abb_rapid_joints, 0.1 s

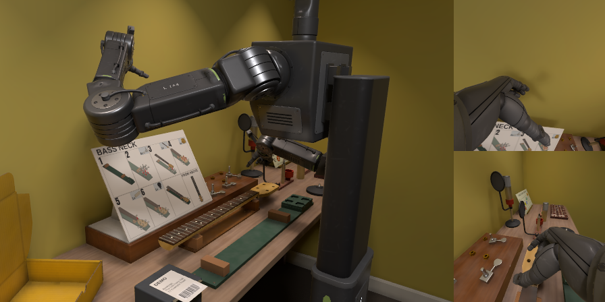R joints -25 4 -3 130 -41 -75 112, 373 -311 131, 64 -4 -76, -6 -100 0, 35, tips 13 4 105, 13 67 106, 5 37 62, -8 34 56, -18 33 50. L joints 56 54 -35 114 73 -61 93, 553 145 469, 13 -88 -46, -94 -25 23, 81, tips 13 10 103, 18 -89 104, 3 -89 105, -11 -90 102, -24 -88 86. Torso joints 904. Base. Camera -350 892 525, 56 -79 -24, -81 -59 3
T_ROB_R: MoveAbsJ [-25.3,4.2,-2.6,129.9,-41.0,-74.9,112.4], vmax, fine, tool0;
T_ROB_R: g_MoveTo 35.0;
T_ROB_R: Set_thumb [12.9,4.4,104.8];
T_ROB_R: Set_index [12.8,67.1,105.5];
T_ROB_R: Set_middle [5.0,37.0,62.5];
T_ROB_R: Set_ring [-8.5,33.8,55.6];
T_ROB_R: Set_little [-18.0,32.6,50.1];
T_ROB_L: MoveAbsJ [56.3,54.1,-35.5,114.2,72.7,-61.4,92.5], vmax, fine, tool0;
T_ROB_L: g_MoveTo 80.6;
T_ROB_L: Set_thumb [12.6,10.3,103.3];
T_ROB_L: Set_index [17.8,-89.0,104.3];
T_ROB_L: Set_middle [3.4,-89.5,105.3];
T_ROB_L: Set_ring [-10.6,-90.1,102.1];
T_ROB_L: Set_little [-23.6,-87.9,85.8];
Set_torso [903.7];
Set_base [0.0,0.0,0.0];

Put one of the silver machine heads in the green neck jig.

T_ROB_R: MoveAbsJ [-21.4,3.8,-4.1,123.7,-42.3,-73.8,114.7], vmax, fine, tool0;
T_ROB_R: g_MoveTo 29.8;
T_ROB_R: Set_thumb [12.9,7.4,104.8];
T_ROB_R: Set_index [12.8,66.1,105.5];
T_ROB_R: Set_middle [4.9,37.0,62.4];
T_ROB_R: Set_ring [-8.5,34.0,55.5];
T_ROB_R: Set_little [-17.6,32.6,50.7];
Set_base [0.1,0.0,0.0];
